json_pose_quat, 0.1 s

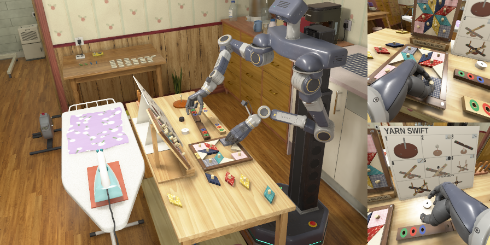R 491 -210 122, 28 50 -82, 87 -50 0, 31, tips 15 15 124, 15 78 125, 6 43 74, -10 40 66, -22 39 59. L 373 -8 36, 35 -54 -76, -84 -54 -1, 2, tips 15 -34 124, 16 -56 126, 6 -45 63, -10 -43 56, -22 -42 51. Base. Camera 1001 1509 1010, -22 -86 -47, -96 29 -7
{"right": {"position": [0.491, -0.210, 0.122], "rotation": [0.152, -0.825, -0.479, -0.259], "gripper": 0.031, "thumb": [0.015, 0.015, 0.124], "index": [0.015, 0.078, 0.125], "middle": [0.006, 0.043, 0.074], "ring": [-0.010, 0.040, 0.066], "little": [-0.022, 0.039, 0.059]}, "left": {"position": [0.373, -0.008, 0.036], "rotation": [0.162, 0.823, -0.452, 0.305], "gripper": 0.002, "thumb": [0.015, -0.034, 0.124], "index": [0.016, -0.056, 0.126], "middle": [0.006, -0.045, 0.063], "ring": [-0.010, -0.043, 0.056], "little": [-0.022, -0.042, 0.051]}, "base": [0.000, 0.000, 0.000]}

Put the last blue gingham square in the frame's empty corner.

{"right": {"position": [0.491, -0.209, 0.122], "middle": [0.006, 0.043, 0.073], "ring": [-0.010, 0.040, 0.065], "little": [-0.021, 0.040, 0.059]}, "left": {"position": [0.374, -0.008, 0.035], "gripper": 0.004, "thumb": [0.015, -0.032, 0.124], "index": [0.016, -0.058, 0.125], "ring": [-0.011, -0.044, 0.055], "little": [-0.021, -0.041, 0.051]}}
